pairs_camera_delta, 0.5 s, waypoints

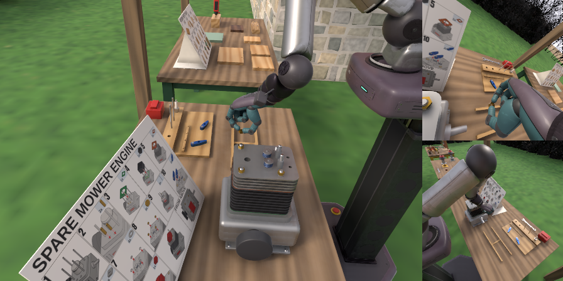R 86 -25 801, -3 81 59, -79 -38 48, 2, tips 17 34 107, 18 57 108, 6 45 63, -10 43 56, -22 41 51. Base. Camera 628, 3 -81 -59

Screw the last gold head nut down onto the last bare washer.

position x=+46 y=+12 z=-81 rotation rx=+0.9 ry=-20.7 rz=-15.1 grip=-1 thumb thumb_x=+0 thumb_y=+7 thumb_z=-3 index index_x=+1 index_y=-7 index_z=-3 middle middle_x=+0 middle_y=+0 middle_z=+0 ring ring_x=+0 ring_y=+0 ring_z=+0 little little_x=+0 little_y=+0 little_z=+0 | base forward=+0 left=+0 turn_left=+0.0
